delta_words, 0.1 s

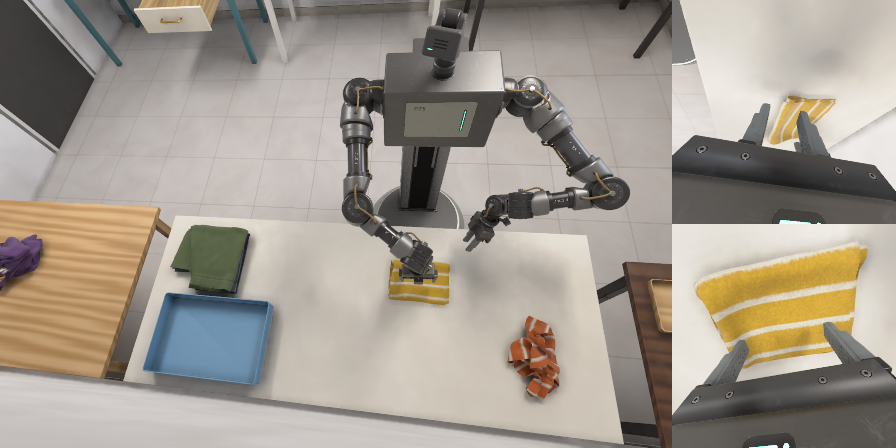R 139 1408 419, 6 100 -1, 100 -6 -7, 105. L 335 1372 539, -40 86 -32, 0 -35 -94, 39. Base. Camera 2270, -11 90 43, 99 12 0

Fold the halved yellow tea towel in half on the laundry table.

R right 3 down 2 away 3 tipleft 1 open 3 L right 2 down 2 away 24 tipnear 6 cw 5 B500500500
